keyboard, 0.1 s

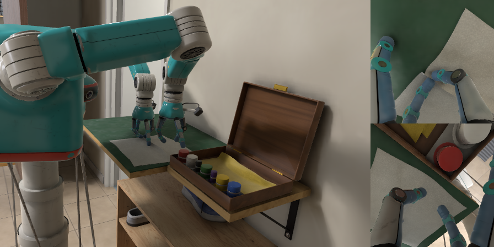R -21 348 977, 0 100 -2, -90 -1 -43, 28, tips 0 -21 123, 96 0 108, 0 21 123, -96 0 108. L -135 416 1171, -1 100 1, 90 0 43, 0, tips 0 8 121, 75 0 122, 0 -4 117, -77 0 121. Base. Camera 427, 2 29 96, 100 -8 0

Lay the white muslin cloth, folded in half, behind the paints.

R> a2 w3 z9 thumb 0 -8 0 middle 0 9 0 L> a1 r2 w1 middle 0 -1 1
